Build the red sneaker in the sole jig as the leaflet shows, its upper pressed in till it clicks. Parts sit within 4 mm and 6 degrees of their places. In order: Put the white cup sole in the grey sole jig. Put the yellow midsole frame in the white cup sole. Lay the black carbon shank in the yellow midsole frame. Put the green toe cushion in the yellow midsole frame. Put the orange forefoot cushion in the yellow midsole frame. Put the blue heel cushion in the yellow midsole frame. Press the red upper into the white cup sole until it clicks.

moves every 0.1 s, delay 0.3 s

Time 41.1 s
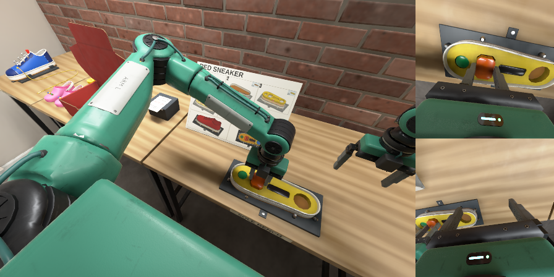C548 R608611314500600500588500452110e651557230 L542634322499600501588501452041e464547360

L499501499
hold
hold
hold
L497490501
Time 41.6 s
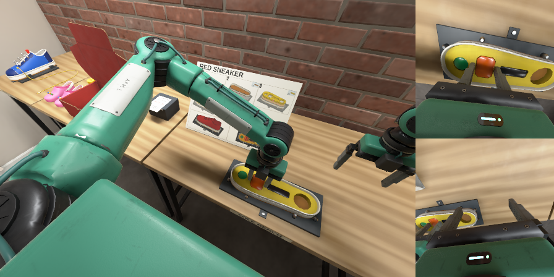C548 R608611314500600500588500452110e651557230 L542635322500600501588501452047e464548360

L494481504e492489500
L484474512e476485502
L472473521e462483502
L464477528
L464483528499500500500
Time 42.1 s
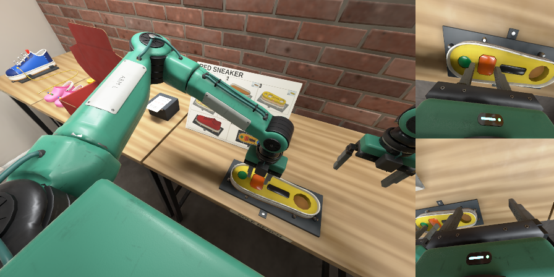C548 R608611314500600500588500452110e651557230 L539629325500600501588501452047e458544361

L472488522
L482492514500500500500
L491496507
hold
hold
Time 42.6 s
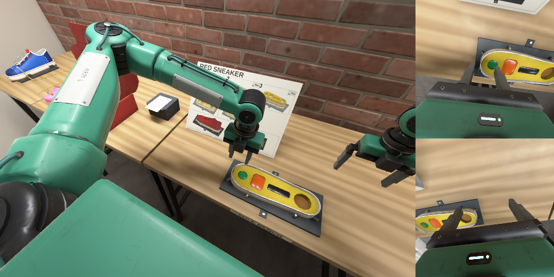C548 R609611314500600500588500452110e651557230 L525621337500600500588500452047e440540361

hold
hold
hold
L500499499
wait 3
R499497499 L499498499
